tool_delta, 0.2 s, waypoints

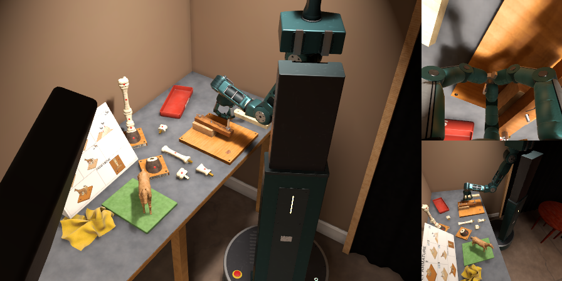R 75 1386 1798, 0 100 0, -54 0 -84, 9, tips 0 -16 136, 10 6 136, -9 5 136. Base. Camera 2252, 0 65 76, 100 0 0

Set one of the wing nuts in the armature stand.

R502492535501500503491t500505497i495495496m505496497 B500500500
